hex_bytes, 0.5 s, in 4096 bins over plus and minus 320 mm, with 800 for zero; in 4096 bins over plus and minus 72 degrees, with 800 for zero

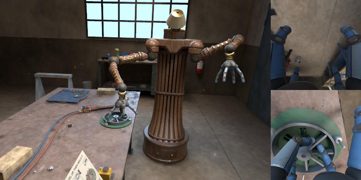R -104 784 1601, 1 100 0, 29 0 -96, 15, tips 0 -17 179, 140 0 162, 0 18 179, -131 0 169. L 823 408 1572, -1 95 -32, 73 23 64, 195, tips 0 110 179, 110 0 179, 0 -110 179, -110 0 179. Base. Camera 1571, 1 31 95, 100 -3 0

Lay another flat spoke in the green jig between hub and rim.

8038015D3800800800EB38007F980081F8007E98008008007DD8007E18027FF7FE800800800000800800800800800800800800800800800800800800800
